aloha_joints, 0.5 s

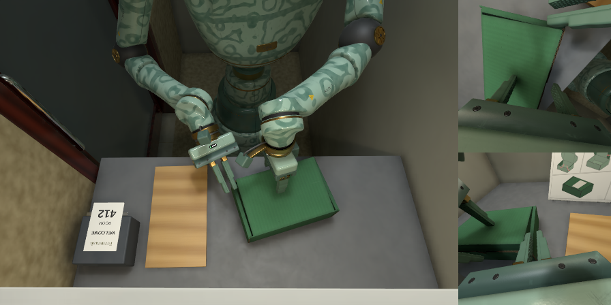R joints 0 27 -21 117 12 -51 40, 486 -202 942, 86 17 -47, 20 -98 2, 10. L joints 59 -11 -66 62 74 -113 10, 488 -87 943, 17 1 -98, -98 -2 -17, 71. Torso joints 414. Base. Camera 708 -246 1597, -43 9 -90, 26 96 -2
[1.035, -0.186, -1.149, 1.086, 1.286, -1.978, 0.178, 0.64, -0.005, 0.464, -0.372, 2.041, 0.212, -0.892, 0.695, 0.10, 0.414, 0.000, 0.000, 0.000]

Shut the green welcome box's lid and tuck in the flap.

[1.035, -0.227, -1.130, 0.946, 1.307, -1.924, 0.093, 0.64, -0.236, 0.503, -0.383, 2.303, -0.181, -1.209, 0.629, 0.15, 0.415, 0.000, 0.000, -0.001]
